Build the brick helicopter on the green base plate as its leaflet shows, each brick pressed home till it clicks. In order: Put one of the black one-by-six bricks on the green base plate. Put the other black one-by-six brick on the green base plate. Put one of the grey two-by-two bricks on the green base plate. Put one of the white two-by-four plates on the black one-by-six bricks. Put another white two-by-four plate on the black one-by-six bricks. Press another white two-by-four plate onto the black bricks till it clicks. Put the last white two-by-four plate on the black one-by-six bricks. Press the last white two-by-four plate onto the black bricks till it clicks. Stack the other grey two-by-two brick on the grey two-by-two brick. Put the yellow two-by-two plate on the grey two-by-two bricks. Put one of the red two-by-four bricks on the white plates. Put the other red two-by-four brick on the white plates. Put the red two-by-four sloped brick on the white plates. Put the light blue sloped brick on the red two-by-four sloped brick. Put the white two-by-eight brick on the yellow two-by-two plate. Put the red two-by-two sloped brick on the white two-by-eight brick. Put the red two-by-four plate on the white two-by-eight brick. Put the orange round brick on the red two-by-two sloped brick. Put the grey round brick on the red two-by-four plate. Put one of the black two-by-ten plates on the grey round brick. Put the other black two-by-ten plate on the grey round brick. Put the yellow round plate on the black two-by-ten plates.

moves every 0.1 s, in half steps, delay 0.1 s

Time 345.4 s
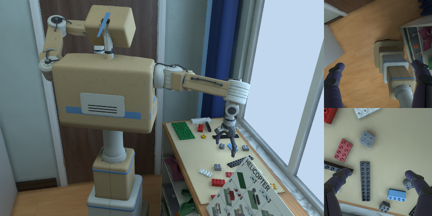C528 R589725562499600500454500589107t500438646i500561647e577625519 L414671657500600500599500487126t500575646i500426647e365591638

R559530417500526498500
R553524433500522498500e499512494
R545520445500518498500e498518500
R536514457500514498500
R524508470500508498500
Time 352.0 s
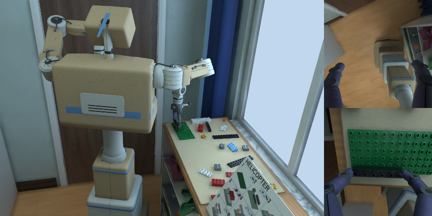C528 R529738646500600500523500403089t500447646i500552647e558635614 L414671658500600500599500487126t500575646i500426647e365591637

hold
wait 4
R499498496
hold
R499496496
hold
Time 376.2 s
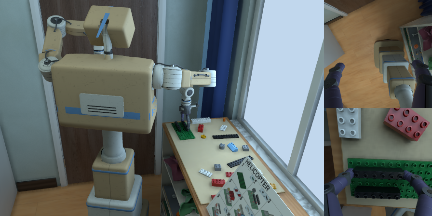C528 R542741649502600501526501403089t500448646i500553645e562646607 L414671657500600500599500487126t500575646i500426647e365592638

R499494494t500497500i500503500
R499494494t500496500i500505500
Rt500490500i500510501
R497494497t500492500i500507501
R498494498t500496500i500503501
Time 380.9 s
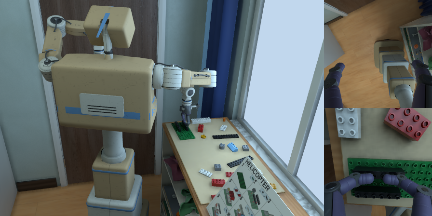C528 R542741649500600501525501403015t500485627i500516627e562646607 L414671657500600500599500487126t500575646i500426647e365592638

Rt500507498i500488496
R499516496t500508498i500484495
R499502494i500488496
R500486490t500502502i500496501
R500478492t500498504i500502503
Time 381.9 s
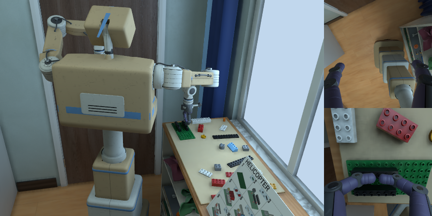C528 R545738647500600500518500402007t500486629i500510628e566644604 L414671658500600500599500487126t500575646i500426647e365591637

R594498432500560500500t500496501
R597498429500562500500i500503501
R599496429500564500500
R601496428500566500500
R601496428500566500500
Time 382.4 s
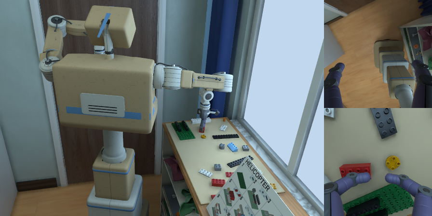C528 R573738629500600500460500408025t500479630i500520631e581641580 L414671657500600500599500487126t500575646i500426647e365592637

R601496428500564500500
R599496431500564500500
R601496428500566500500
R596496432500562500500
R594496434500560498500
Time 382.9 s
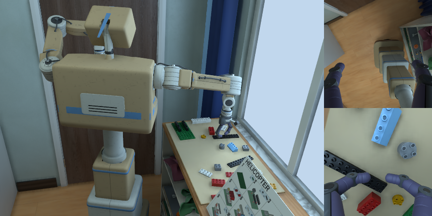C528 R598738612499600500418500442025t500479630i500520631e585638569 L414671657500600500599500487126t500575646i500426647e365592637

R585496438500554498500
R570496448500546498500
R558496456500540498500
R544496468500530498500
R531496475500522498500
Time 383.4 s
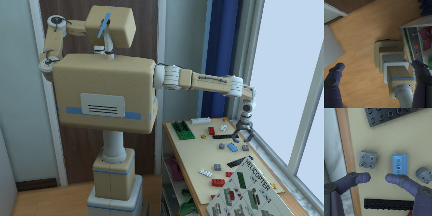C528 R620738598499600500401499486025t500479630i500520631e585639567 L414671657500600500599500487126t500575646i500426647e365592637

R517496484500514498500
R508496490
hold
hold
hold
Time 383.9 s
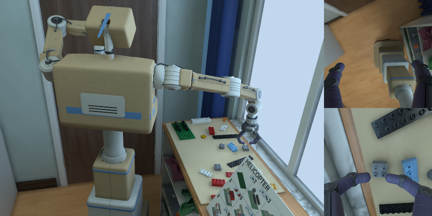C528 R625738595500600500400500498025t500479630i500520631e584641570 L414671658500600500599500487126t500575646i500426647e365592637

hold
hold
R493496497
R491496498
hold
hold
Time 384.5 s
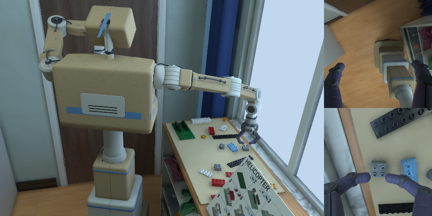C528 R625738595500600500400500497025t500479630i500520631e584641569 L414671658500600500599500487126t500575646i500426647e365592637

hold
R495504497
R495510497
R495514497
R493512497
R493508497502498500500
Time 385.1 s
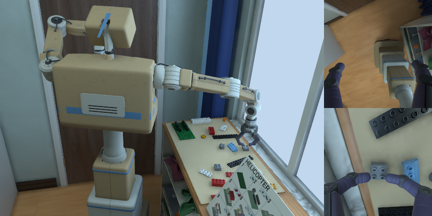C528 R625741595500600500400500497025t500479630i500520631e583643570 L414671658500600500599500487126t500575646i500426647e365592637

R495504497
R495500497500500500500
hold
hold
hold
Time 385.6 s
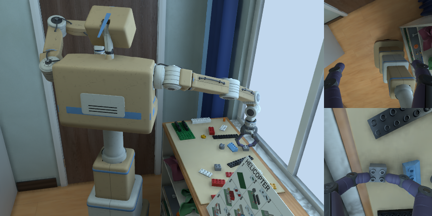C528 R624743595500600500400500497025t500479630i500520631e583644571 L414671658500600500599500487126t500575646i500426647e365592637

Rt500506500i500495500
R497496497
Ri500495500
Rt500503500i500495500
Rt500501498i500494497
Rt500505496i500489494
R495494497t500508494i500484490
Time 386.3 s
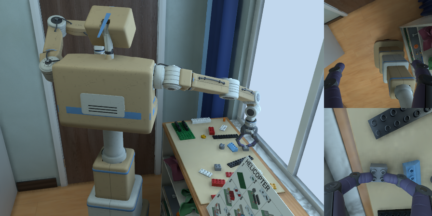C528 R625743595500600500400500497017t500483630i500516631e583644571 L414671658500600500599500487126t500575646i500426647e365592637

R495478497i500485491
R490462500t500510494i500484491
R465454508500498500500
R434454519500496500500
R408470531500492500500
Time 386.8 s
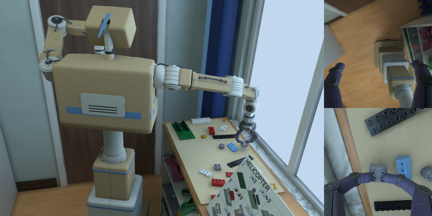C528 R620736596500600500400500496017t500483630i500516631e585639565 L414671657500600500599500487126t500575646i500426647e365592637

R390488539500490502500
R382500542500490502500
R384502540500492502500
R382500540500492502500e498508527
R384500540500490502500
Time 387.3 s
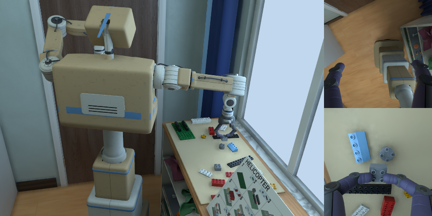C528 R592734606501600500401501488017t500483630i500516631e586635560 L414671658500600500599500487126t500575646i500426647e365592637

R384500542500490502500
R384502540500492502500
R388500539500492500500
R392500538500492500500
R405500533500492502500
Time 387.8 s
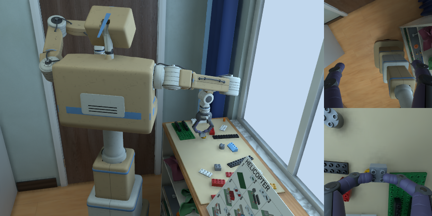C528 R562735617501600500402501480017t500483630i500516631e583640573 L414671658500600500599500487126t500575646i500426647e365592637

R416500529500492502500e473516563
R433500521e474504559
R447502518500496500500e477498552
R465506510
R480508504
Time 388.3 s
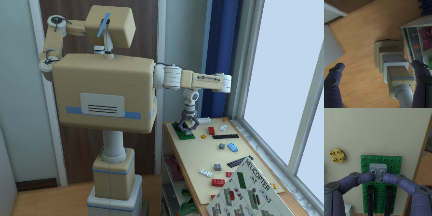C528 R543736624500600500403500475017t500483630i500516631e577644588 L414671658500600500599500487126t500575646i500426647e365591637

R492508500
R498508498
R500504498
hold
R498498498
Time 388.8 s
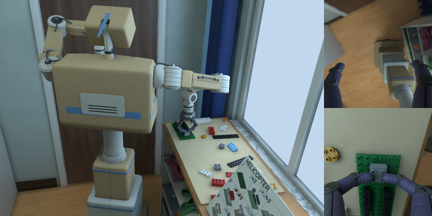C528 R542739624500600500403500475017t500483630i500516631e575646590 L414671658500600500599500487126t500575646i500426647e365591637

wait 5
R500496498
hold
hold
hold
R498500498498500498500
R496502499
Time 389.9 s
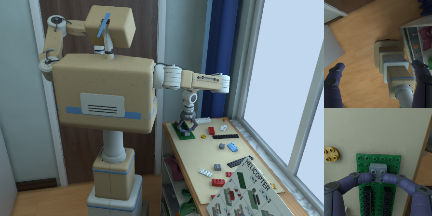C528 R543739624500600500403500475017t500483630i500516631e576646589 L414671658500600500599500487126t500575646i500426647e365591637

R496502499
hold
R498500498
R498500498
R498502498
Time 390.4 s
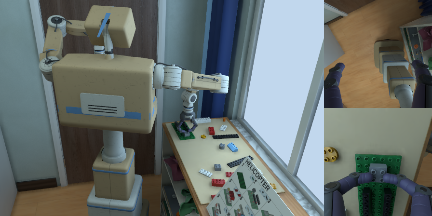C528 R542740624500600499403500475017t500483630i500516631e575646590 L414671657500600500599500487126t500575646i500426647e365591637

R498502498
hold
hold
R499504496
R499508496
R499510496
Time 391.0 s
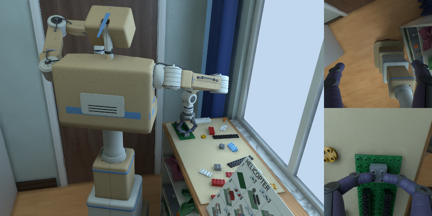C528 R542740624500600499403500475017t500483630i500516630e575647590 L414671657500600500599500487126t500575646i500426647e365591637

R500514498
R500514498
R498514498
hold
R500514498
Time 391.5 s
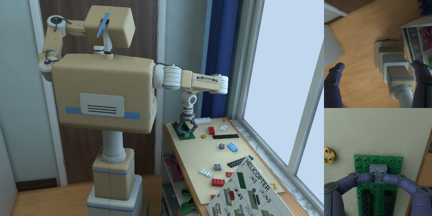C528 R542742624501600499403500475018t500482628i500517629e574647591 L414671657500600500599500487126t500575646i500426647e365592638

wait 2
R499504496t500508498i500488496
R499496496t500503499i500495499
R499494496t500499500i500501500
Rt500498499
R497494497
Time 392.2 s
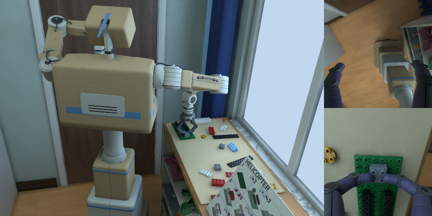C528 R543741624500600499403500475018t500482629i500517629e575647590 L414671658500600500599500487126t500575646i500426647e365592638

R495492497t500500499
R498474498t500499501i500502501
R503458493500502500500t500498501
R528456469500518500500i500502501
R556464440500534500500t500499501i500502501
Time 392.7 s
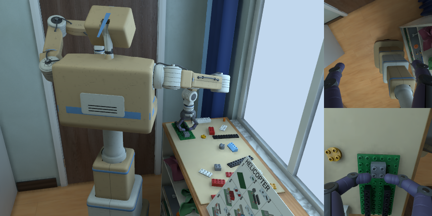C528 R543736623500600500403500477022t500480629i500519630e576645589 L414671658500600500599500487126t500575646i500426647e365591637

R578482417500544500500
R590498406500552500500
R591506404500554500500
R591504404500554500500
R590504406500552500500
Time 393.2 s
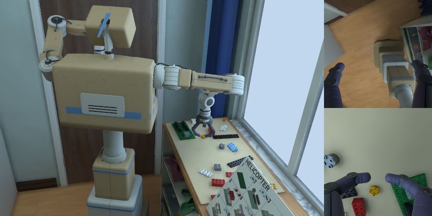C528 R566734601500600499402500521024t500479630i500520631e586636564 L414671657500600500599500487126t500575646i500426647e365591637

R590504406500554500500
R590504406500554500500
R591506404502552500500e493466440
R593506402502554500500e491474449
R590504406502552500500e492484463
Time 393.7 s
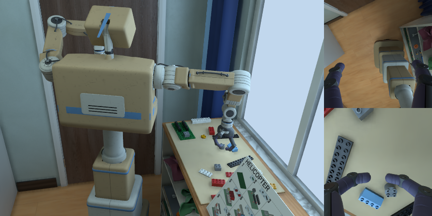C528 R591736576499600500424500565024t500480630i500520631e586624543 L414671657500600500599500487126t500575646i500426647e365592637

R590504406500552498500
R588504409500552498500
R580504417500548498500
R571502425502542498500
R556502438502534498500
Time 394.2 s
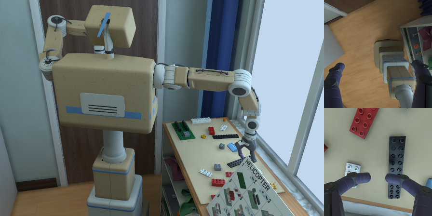C528 R615738553499600500462500592024t500480630i500520631e584622538 L414671657500600500599500487126t500575646i500426647e365591638

R543500452500526498500
R531500464500518498500
R520498477500512498500
R508498488
R499498496500502500500
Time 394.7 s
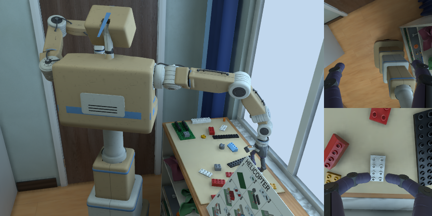C528 R625739544500600500480500598024t500480630i500520631e585625540 L414671658500600500599500487126t500575646i500426647e365591638

R498496498
hold
R498498498
R498508498
R498520498
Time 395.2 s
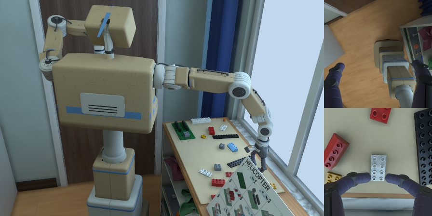C528 R625739544500600500480500598024t500480630i500520631e585626540 L414671657500600500599500487126t500575646i500426647e365591638

R500524500
R498522500
R498514498
R496508499
hold
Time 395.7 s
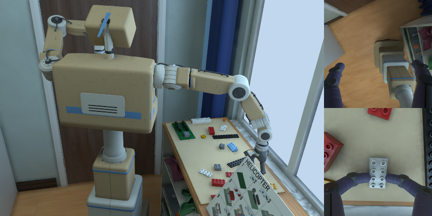C528 R625745544499600500480500598024t500480630i500520631e586631545 L414671658500600500599500487126t500575646i500426647e365591638

hold
hold
R498496498t500506500i500495500
hold
Ri500495500
Rt500498500i500499500
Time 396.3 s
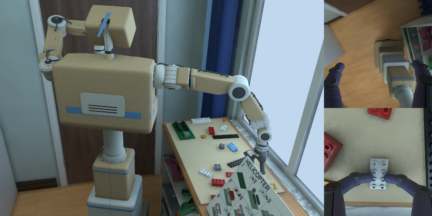C528 R625746544500600500480500598017t500484630i500518631e586631546 L414671657500600500599500487126t500575646i500426647e365591638

Rt500501498i500494497
Rt500505496i500488493
Rt500509495i500485492
Ri500486492
R498486498t500510495i500485492
R496466501
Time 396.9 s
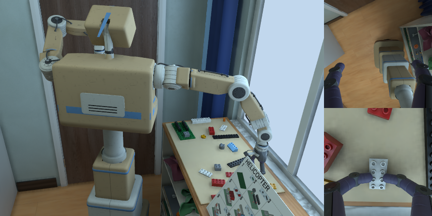C528 R625746544500600500480500598017t500483630i500516630e586631546 L414671657500600500599500487126t500575646i500426647e365591638

R478454519500482500500e496458472 Le504500499
R450452550500450500500
R429462577500424500500
R416478594500412500500
R411494598500406500500
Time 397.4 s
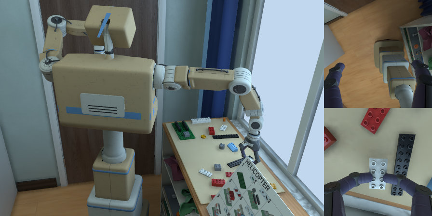C528 R614736556501600500444500583017t500483630i500516630e585620539 L414671657500600500599500487126t500575646i500426647e365591637

R411498598500406502500
R411498598498406502500
R411498598500406500500
R411496596500408500500
R409496598500406500500
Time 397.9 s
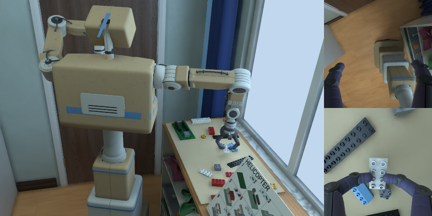C528 R591736582500600500401500511017t500483630i500516630e586623544 L414671658500600500599500487126t500575646i500426647e365591637

R411496598500406500500
R409498598500406500500
R411498598500408500500
R409496598500406500500e480554605
R413496595500408500500e472540613
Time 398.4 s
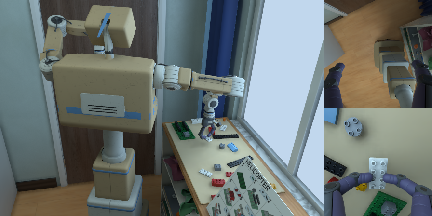C528 R567736608500600500427500431017t500483630i500516630e586637562 L414671658500600500599500487126t500575646i500426647e365591637

R411496598500406500500
R419496588500416498500e454524608
R424496580500422498500e451506603
R437496567500434500500e454496586
R448496552500446500500e459496566
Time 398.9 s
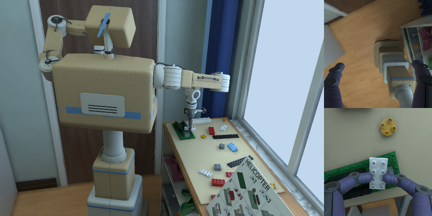C528 R544736633500600500503500400017t500483630i500516630e573644594 L414671658500600500599500487126t500575646i500426647e365591637

R460496540502460500500e466494551
R473496526502474500500e475492536
R485498514500484500500t500511493i500486493e483492524
R495504503500494500500
R496504501
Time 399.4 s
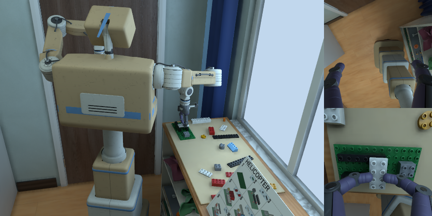C528 R538736640500600500526500403017t500483630i500516631e567642602 L414671658500600500599500487126t500575646i500426647e365591637

hold
hold
R499498496
hold
hold
hold
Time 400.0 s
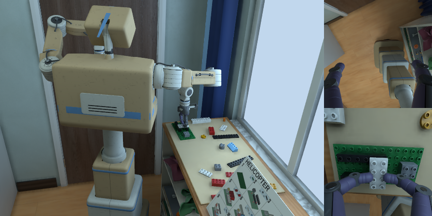C528 R538737640500600500525500403017t500483630i500517631e567643602 L414671658500600500599500487126t500575646i500426647e365591637

R498498498
R498500498500502498500
R500502498
R500500498500500498500
R498500498
R498500498
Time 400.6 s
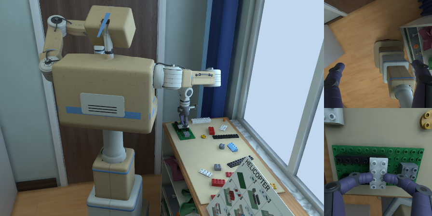C528 R539738640501600500525499403017t500483630i500517631e567643603 L414671658500600500599500487126t500575646i500426647e365591637

R498502498
R498502498
hold
hold
R498504498
R497508497
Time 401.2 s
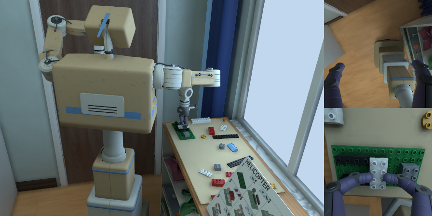C528 R539739640501600500525499403017t500483630i500517631e566644603 L414671657500600500599500487126t500575646i500426647e365591637

R497510497
R497512497
R497514497t500509495i500484492
R499514496
hold
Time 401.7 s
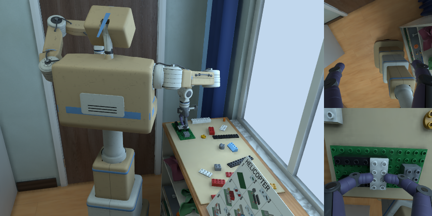C528 R539740640501600500525499403017t500484629i500518630e566644603 L414671657500600500599500487126t500575646i500426647e365591637

hold
hold
R499502496t500504499i500491497
R499494496t500500501i500499500
R499494496t500498500i500502500
R497494497
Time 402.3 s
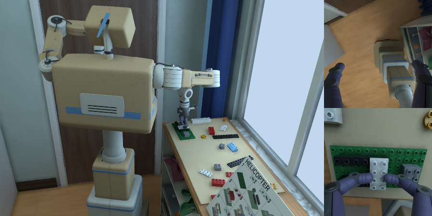C528 R539740640501600499525499403017t500483629i500517630e566644603 L414671658500600500599500487126t500575646i500426647e365591637

hold
R497492497t500498500
R500478498t500498501i500501501
R505462497500506500500t500498501
R530458485500530500500e523470483
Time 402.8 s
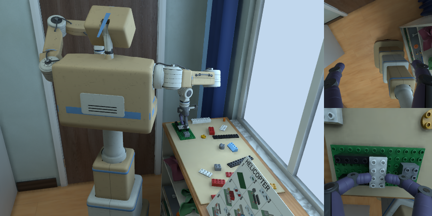C528 R539738640501600500525499403022t500481629i500519630e567643603 L414671658500600500599500487126t500575646i500426647e365591637

R556462473500558500500i500501500e535466466
R576480463500578500500
R587498458500588500500
R589508458500590500500
R591508457500592500500
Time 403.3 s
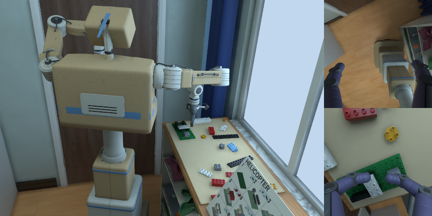C528 R554732633501600500472500404025t500479629i500520630e576638592 L414671657500600500599500487126t500575646i500426647e365591637

R589508458500590500500
R589508458502590500500
R591508457502592500500
R589508458502592500500
R589508460500590500500
